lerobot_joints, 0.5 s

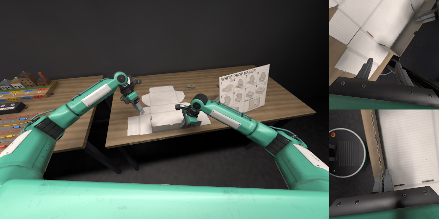R joints 49 35 -64 103 69 -83 -43, 530 -95 46, -6 30 -95, 98 20 1, 2. L joints 55 38 -56 90 95 -94 -1, 571 165 132, -30 -43 -85, -64 -57 51, 56. Torso joints 675. Base. Camera 133 3 662, 65 2 -76, 3 -100 0
{"right_j1.pos": 48.8, "right_j2.pos": 34.8, "right_j3.pos": -64.4, "right_j4.pos": 102.8, "right_j5.pos": 69.5, "right_j6.pos": -82.7, "right_j7.pos": -43.0, "right_grip.pos": 2, "left_j1.pos": 55.4, "left_j2.pos": 38.3, "left_j3.pos": -56.4, "left_j4.pos": 90.3, "left_j5.pos": 94.5, "left_j6.pos": -94.3, "left_j7.pos": -1.1, "left_grip.pos": 51, "t1.pos": 674.6, "forward.pos": 0.0, "left.pos": 0.0, "turn_left.pos": 0.0}

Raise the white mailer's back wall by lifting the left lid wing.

{"right_j1.pos": 50.3, "right_j2.pos": 41.5, "right_j3.pos": -60.5, "right_j4.pos": 121.3, "right_j5.pos": 61.1, "right_j6.pos": -80.5, "right_j7.pos": -35.5, "right_grip.pos": 0, "left_j1.pos": 50.3, "left_j2.pos": 36.6, "left_j3.pos": -45.8, "left_j4.pos": 64.3, "left_j5.pos": 114.1, "left_j6.pos": -92.1, "left_j7.pos": 5.2, "left_grip.pos": 51, "t1.pos": 674.6, "forward.pos": 0.2, "left.pos": 0.0, "turn_left.pos": 0.0}
